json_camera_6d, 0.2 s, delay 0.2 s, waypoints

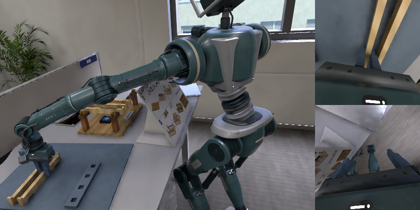R 241 -214 1323, 9 90 43, 82 -31 48, 110. L -441 264 880, 9 89 44, -99 2 17, 14. Base. Camera 605, -9 -90 -43
{"right": {"position": [0.241, -0.214, 1.323], "rotation": [-0.563, -0.310, 0.766, 0.822, -0.308, 0.479], "gripper": 0.110}, "left": {"position": [-0.441, 0.264, 0.880], "rotation": [-0.139, 0.447, -0.884, -0.986, 0.020, 0.165], "gripper": 0.014}, "base": [0.000, 0.000, 0.000]}

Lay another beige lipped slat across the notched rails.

{"right": {"position": [0.241, -0.215, 1.323], "rotation": [-0.563, -0.310, 0.766, 0.822, -0.308, 0.479], "gripper": 0.110}, "left": {"position": [-0.442, 0.254, 0.876], "rotation": [-0.148, 0.449, -0.881, -0.985, 0.012, 0.171], "gripper": 0.007}, "base": [0.001, 0.000, -0.001]}
